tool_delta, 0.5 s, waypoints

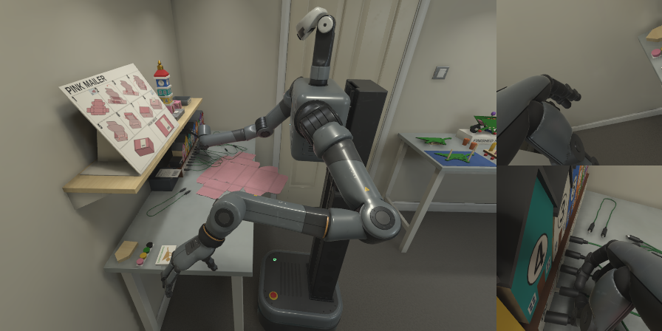R -321 718 1381, -40 92 -2, 21 11 97, 0, tips 15 34 108, 25 55 109, 6 45 63, -14 43 56. L -150 569 400, 0 100 0, 94 0 35, 96, tips 17 13 122, 29 -106 123, 6 -107 125, -18 -107 121. Base. Camera 743, 0 51 86, 100 0 0

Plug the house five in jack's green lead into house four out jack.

R504496501500500499501t505519490i499484489m500500500r500500500 L500500500 B500500500
